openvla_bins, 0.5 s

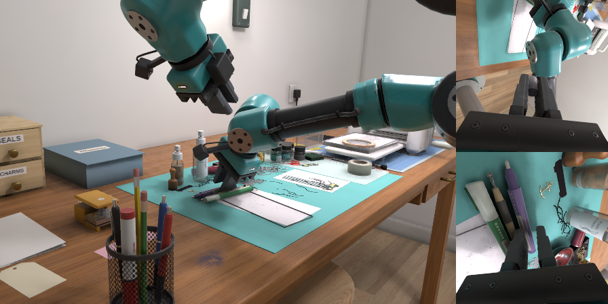R -7 68 939, -36 74 57, -56 -66 50, 17. L -9 -83 667, 43 58 70, 42 -81 41, 14. Camera 322, 3 -97 -24

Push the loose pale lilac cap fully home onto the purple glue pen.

128 128 128 128 128 128 48 128 128 128 128 128 128 23
